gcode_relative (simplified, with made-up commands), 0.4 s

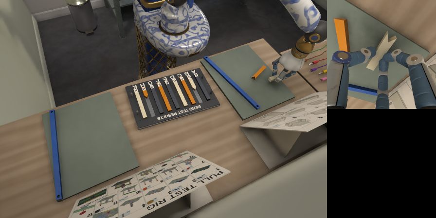R 543 283 51, -3 1 -100, 100 -1 -3, 9, tips 0 -18 145, 6 8 142, -5 8 142. Base. Camera 839 -447 751, -44 23 -87, 43 90 3

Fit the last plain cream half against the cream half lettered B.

G91 G1 X-10.5 Y-50.2 Z25.7 A-0.3 B0.2 C11.7 S0.0
